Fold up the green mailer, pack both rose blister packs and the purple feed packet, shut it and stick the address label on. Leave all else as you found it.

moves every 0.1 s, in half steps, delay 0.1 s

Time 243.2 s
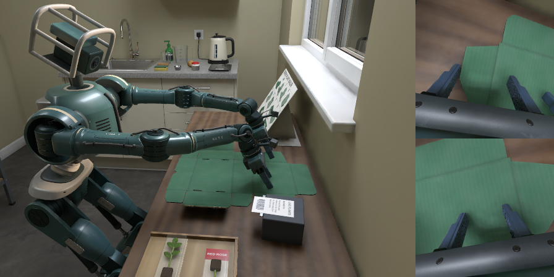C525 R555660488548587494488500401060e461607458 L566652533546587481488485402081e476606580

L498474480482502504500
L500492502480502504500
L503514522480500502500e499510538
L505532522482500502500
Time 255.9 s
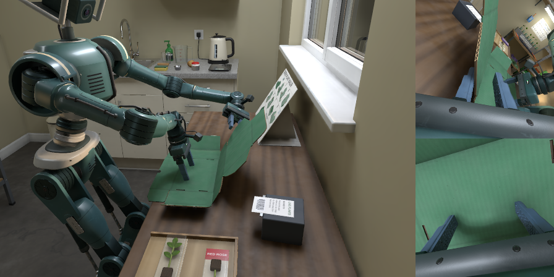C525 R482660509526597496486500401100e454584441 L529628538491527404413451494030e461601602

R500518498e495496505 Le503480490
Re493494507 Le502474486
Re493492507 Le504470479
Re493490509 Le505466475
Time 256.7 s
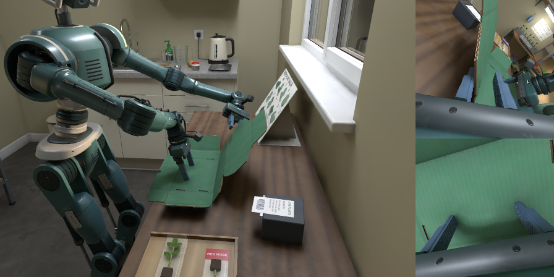C525 R482660509526597496486500401100e453578443 L529628538491527404413451494030e463589594

L502500500
hold
hold
L505490544e503484512
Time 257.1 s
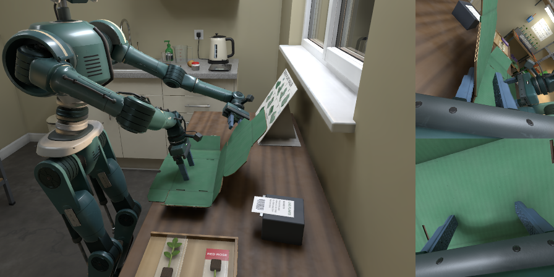C525 R482660509526597496486500401100e452577444 L529628538491527404413451494030e464586591

R500512498500496502460 L506480582502500498522e505476528
R502502498500492500460 L497484575505500491500e483498560
R504488500502486500460 L483496542510504487500e463520577
R508474499502484498500 L475500529512504486500
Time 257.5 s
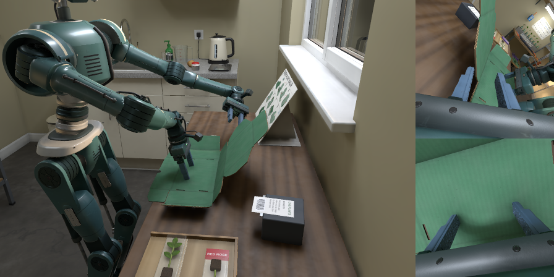C525 R482660509525597497488500401087e452576444 L529625550492529405412454493042e463584598

R510472501504480498500 L471502524514504482500
R514482500503472496500 L462506519519506475500
R516490500503466496500 L456510516521506471500
R516492500503464496500 L453510514521506471500
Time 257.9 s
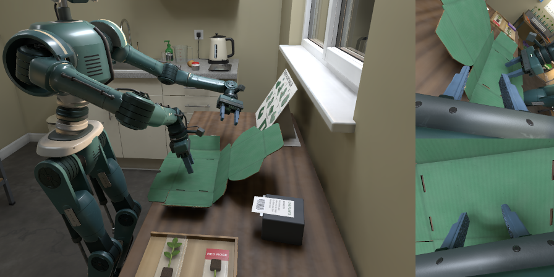C525 R485655509528596504507502400056e453572439 L522626556494544410405470492052e450588618

R516494500503464496500 L455508512521508471500
R514494500503464496500 L455508510523508471500
R516494500503466496500e503480490 L451510508523506473500
R514496500503466496500 L448510506523506473500e456472552
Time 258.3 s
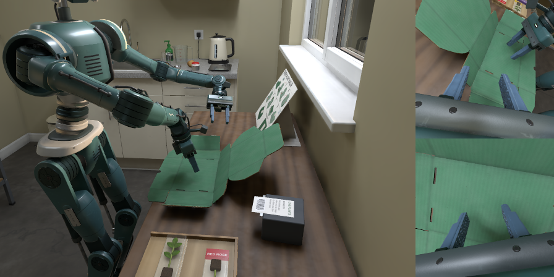C525 R488654510528595514534504406056e453569436 L512628559502559419400493493052e440586630

R514498500503464496500 L444510501525504473500
R514500500503466496500 L437510494525504475500
R512502501503466496500 L429510482526502479500
R512502501503464496500 L422512471528500478500
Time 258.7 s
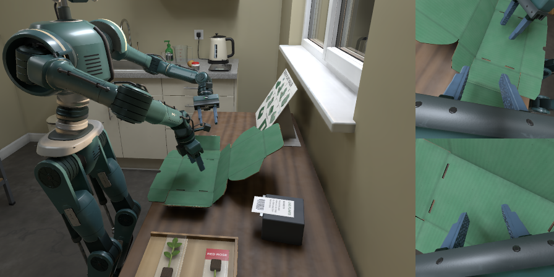C525 R491653510527594523554505416056e453566434 L501630559511571430401512496052e433581638

R512502501503464496500 L417512460528498480500
R512504499503466496500 L416510454526496485500
R512504499503466496500 L416510452525494487500
R512506499503464496500 L416510452525494487500
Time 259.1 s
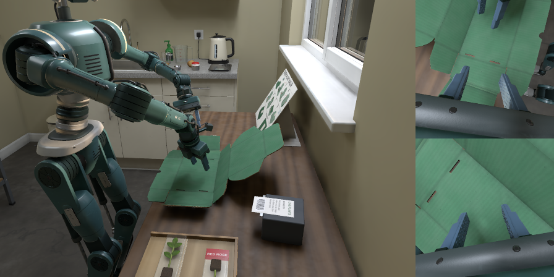C525 R494654510522592533577504436056e453565433 L480633549523582448404527499052e428580641

R510506501503464496500 L419512449524494485500
R510508501503464496500 L425516447524494485500
R512508499503464496500 L438528441525494487500
R510508499502464496500 L456544435523494487500
